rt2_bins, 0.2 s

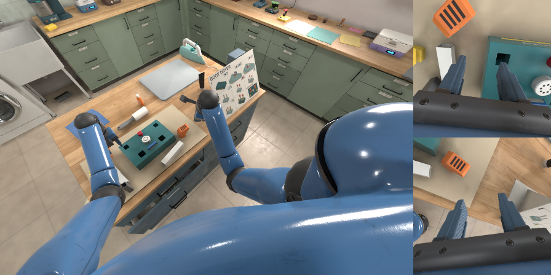R 589 -169 1106, 50 5 -87, 78 -46 42, 52. L 619 278 1002, 4 1 -100, 38 -93 0, 51. Base. Camera 94 -25 1710, 49 -19 -85, -36 -93 0

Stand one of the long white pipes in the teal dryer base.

0 128 128 128 128 128 128 115 113 151 119 118 150 139 116 128 128 128
